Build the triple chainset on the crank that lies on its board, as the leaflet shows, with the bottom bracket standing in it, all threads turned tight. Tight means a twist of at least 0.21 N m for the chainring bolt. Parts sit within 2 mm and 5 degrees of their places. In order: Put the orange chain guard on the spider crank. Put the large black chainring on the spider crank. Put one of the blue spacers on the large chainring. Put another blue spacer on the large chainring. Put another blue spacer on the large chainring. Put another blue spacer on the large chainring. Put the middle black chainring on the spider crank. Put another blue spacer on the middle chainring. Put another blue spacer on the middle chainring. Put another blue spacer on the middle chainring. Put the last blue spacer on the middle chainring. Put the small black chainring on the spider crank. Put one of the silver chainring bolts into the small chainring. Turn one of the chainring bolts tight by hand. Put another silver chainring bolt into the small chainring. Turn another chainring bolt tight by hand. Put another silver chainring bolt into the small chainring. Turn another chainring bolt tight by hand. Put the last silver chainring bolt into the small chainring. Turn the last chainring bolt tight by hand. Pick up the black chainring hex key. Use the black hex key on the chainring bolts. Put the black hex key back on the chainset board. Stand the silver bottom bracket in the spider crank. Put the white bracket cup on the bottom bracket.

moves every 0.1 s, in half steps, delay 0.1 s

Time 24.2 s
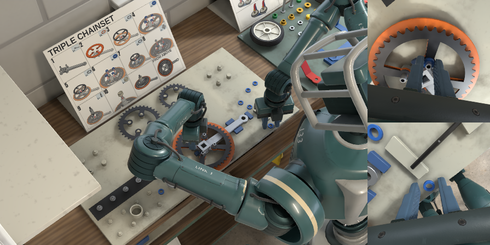C554 R558837482500600500599500517029e605744526 L496831463501600501510499600018e472745398

hold
hold
hold
R500496500 L500486500
R499492498 L497468499
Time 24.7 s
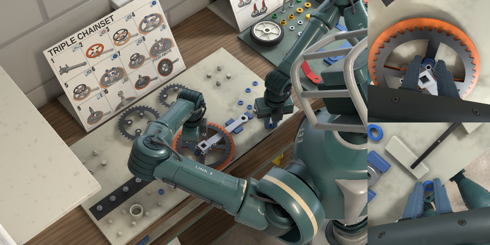C554 R558837482500600500599500517017e605744526 L496831463501600500510500600025e472745398

R483484490500504500500 L482458498500508500500
R461478476500506500500 L459458497500518500500
R437478461500508500500 L423472495500532500500
R420480451500512500500e414490464 L392492492500546500500
R409480449500514500500 L378504489500552500500
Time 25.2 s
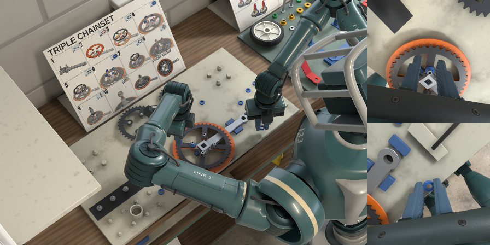C554 R548832476500600500599500512017e598742523 L484822462501600500527500596025e471743393

R402480456498514501500 L376504489500552500500
R399480473498514501500 L377504491498554501500
R396480490498514501500 L378504492498554501500
R395480500498514501500 L395504492500546500500
R398484507501514502500 L419502493500536500500
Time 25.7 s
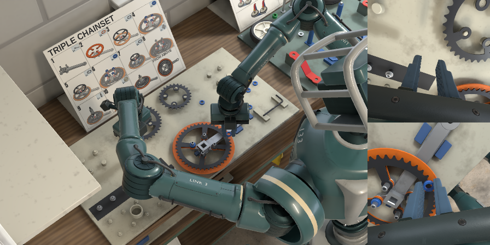C554 R520827469501600500600499498017e577743512 L451823460501600499569500572025e468750389

R419494510501510502500 L453500496499522503500
R444504507499508503500 L483500500
R470506506499504503500
hold
R498502501
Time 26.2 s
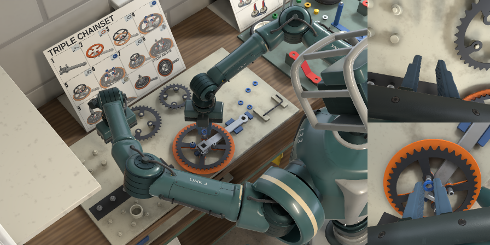C554 R504826470500600500600500491017e567747504 L442823459500600499578500562025e469753391

hold
R500500500
R500502500
R501506502
R501510502
R501510502
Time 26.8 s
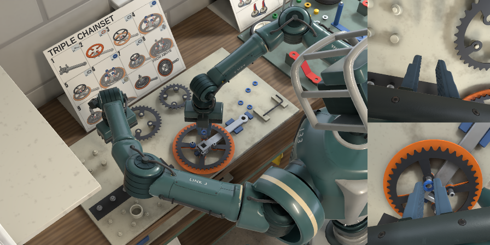C554 R504828471500600500600500491017e567748504 L442823459500600499578500563025e469752391

R498508501
R498508501
R500510500
R500510500
R500512500
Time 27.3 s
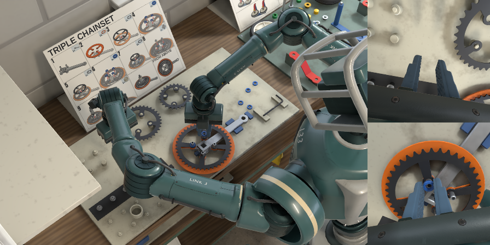C554 R504830471500600500600500491017e567749504 L442823459500600499578500563025e469752391

R500512500
R500510500
R500508500
R500506500
hold
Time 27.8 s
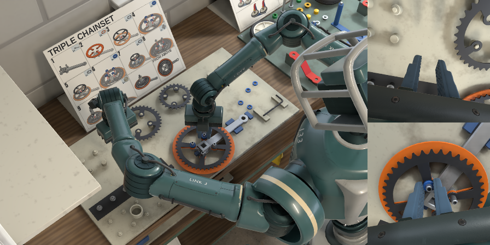C554 R504832471500600500600500491017e566751504 L442823459500600499578500563025e469752391

hold
R500500500500500500513 L500500500500500500505
hold
hold
hold
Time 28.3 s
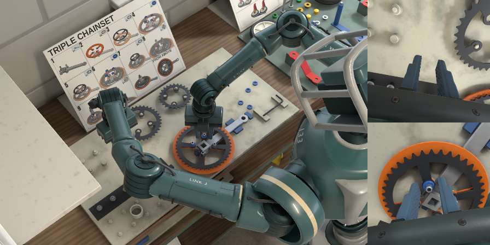C554 R504833471500600500600500491030e566751504 L442823459500600499578500563025e469752391

hold
hold
R500494500 L505502494501492497500e500492493
R500478500 L521506478503474493500
R498464508500504500500e506474501 L536510461503456491500
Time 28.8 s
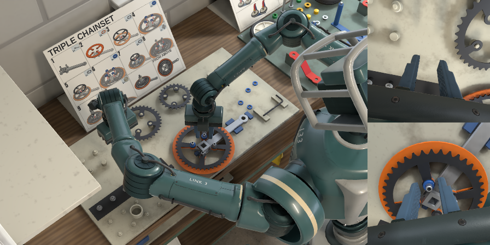C554 R504832471500600500600500491030e566751504 L443823458502600500575499566030e468752390

R499464527500518500500 L545512449502444489500
R500478556500534500500 L550514446503438486500
R499502586500552500500 L553514446501436484500
R495522605500564500500 L553514446499436484500
R494532611500568500500 L552514445496438483500
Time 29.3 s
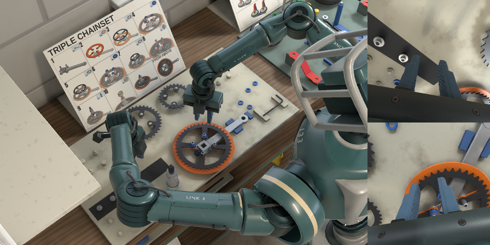C554 R504827485500600500592500461030e571747507 L456827444512599506529491595030e466751373

R495530605500564500500 L552514445495438482500e504500436
R498522584500552500500 L552514445494438480500e507500437
R499514559501536502500 L550512446492440481500
R499508527 L545512452493446483500
R498502508502504499500 L534508464493460486500
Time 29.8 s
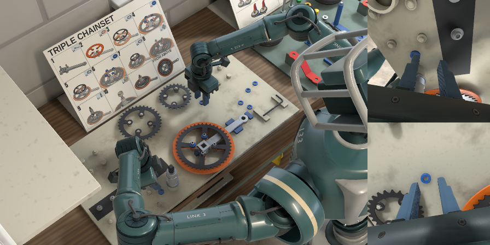C554 R503833508500600500564500423030e574753511 L470830430524596510472497596030e467752355

L516504481496480491500
R499500498 L505502494499494498500
hold
hold
R501510502499500503500 L498500501
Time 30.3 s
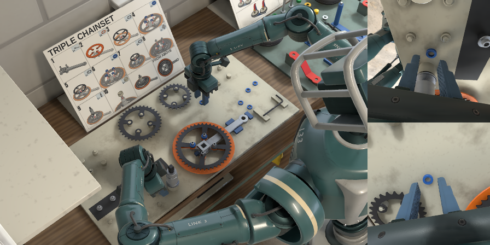C554 R503833508501600500564500423030e574753511 L473831426527596512458500591030e469753349

R502520503
R502522503
R498518501
R500512500
hold
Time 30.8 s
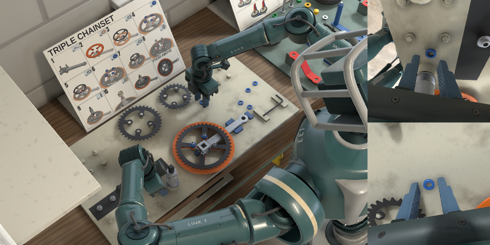C554 R503838508499600500564500423030e574755511 L473831426527596512458500591030e469753349

hold
hold
R500498500500500500470
hold
hold
hold
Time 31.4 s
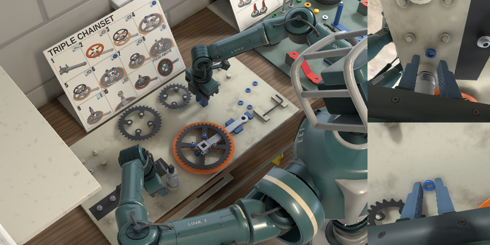C554 R504838508499600500564501423017e574756511 L473831426527596512458500591030e469753349

hold
R500496500
R499490496500502500500
R503480473500512500500
R511472446500524500500
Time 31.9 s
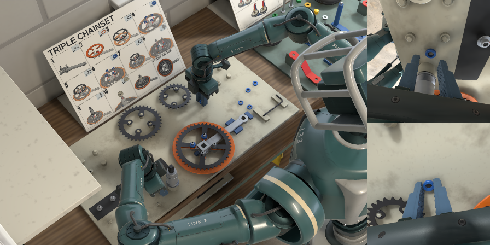C554 R504835506499600500561501421017e574754511 L473831426527596512459500591030e469753349

R516468418500538500500
R520468399499548498500e490450482
R521470390499552498500
R521470390500554500500
R521472390500554500500
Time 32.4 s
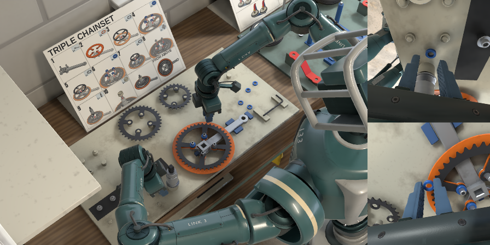C554 R508828483499600500527501404017e573743508 L473831426527596512459500591030e469753349

R520480396499552498500
R514500422499540498500
R509518450500526500500
R504518478
hold
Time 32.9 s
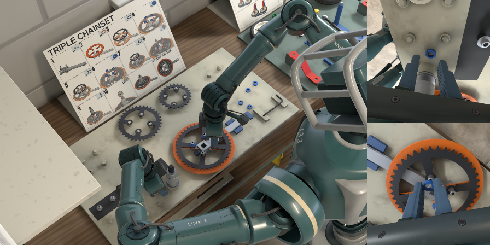C554 R512827461500600501492500400017e567737499 L473831426527596512459500591030e469753349

hold
hold
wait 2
R500504500 L500504500
R499506498 L497506499
R499508498499502498500 L497508499
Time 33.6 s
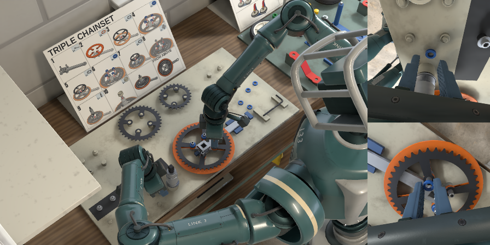C554 R512827461500600500492500400017e567737500 L473832426527596512458500591030e469753349

R500508500 L500508500
R500508500 L500510500
R500508500 L500510500
R500510500 L500510500
R500510500 L500508500
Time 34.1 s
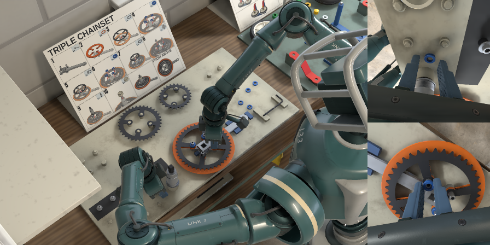C554 R512830461500600500491500400017e566739499 L473834426527596512459500591030e468754350

R500510500 L500506500
R500510500 L500502500
R500510500
R500508500
R500506500
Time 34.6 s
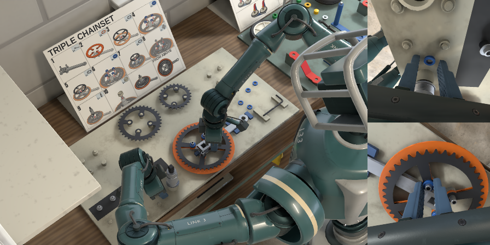C554 R512832461500600500491500400017e565740499 L473835426527596512459500591030e468754350

R500502500
hold
hold
R500502500500500500513 L500500500500500500470
hold
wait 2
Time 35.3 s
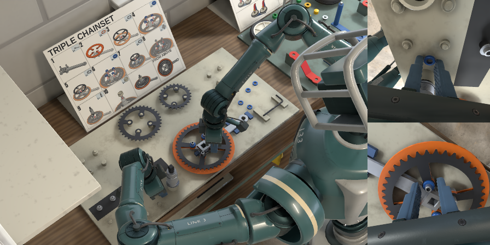C554 R512833461500600500491500400030e565741499 L473835426527596512458500591017e468754350

hold
hold
R500490500 L500498500
R500474500 L500492500
R505458507500496500500 L500472500
R511446519500492500500 L500444500
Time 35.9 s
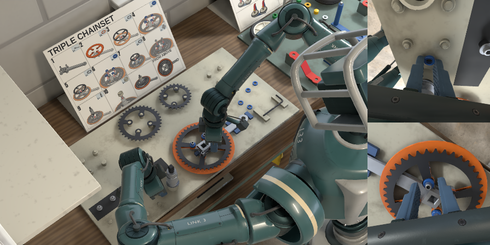C554 R512829461500600500491500400030e567738500 L473834426527596512458500591016e469754349

R524452545500484500500 L501414502e507474483
R541472576500472500500 L501392502e510464483
R551492598500462500500 L506386513499494498500e508460494
R554498606500460500500 L513392533499484498500
R553500604500460500500e580502552 L525418561498470501500
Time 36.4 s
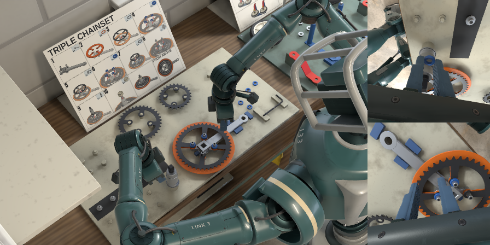C554 R522821479499600500515500401030e584735514 L474808428526596513455500589016e471745347

R553502604500460500500 L539458588498454504500
R553500604500460500500 L560486597499442503500
R553502604499460498500 L581496585501436502500
R551514598502462499500 L594508566503438501500e505460557
R547532592502464499500 L598528547504444499500e509462559
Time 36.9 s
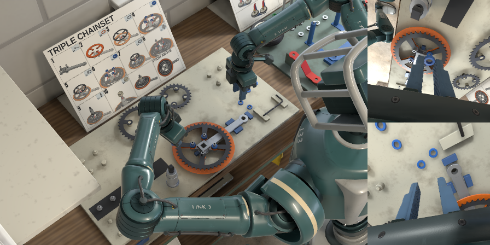C554 R535821505499600499547500412030e602737523 L487799448518596521422500563016e470737362

R535550571500472500500 L581558529503458498500e504482555
R519562538500486500500 L548592513503476498500e496514551
R506550513 L519604504503490498500e491530540
R499524503502498499500 L506590498
L502558499
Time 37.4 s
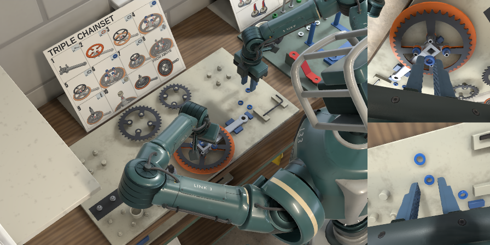C554 R543833520500600499564500423030e610745527 L504817455511595528406500535016e470735376

L502526499
hold
hold
hold
hold
L497504499498500501500e497508499
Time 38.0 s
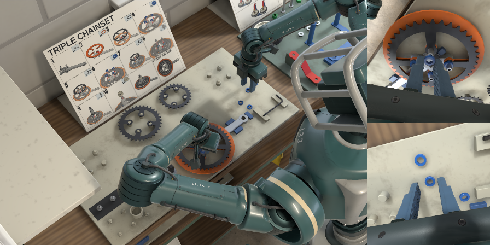C554 R543834520500600500564500423030e610746527 L504824455511595528406501535016e469738379

L497508499e495514496
L500508500e495516496
L500508500e496516498
L500508500501500502500
L500510500
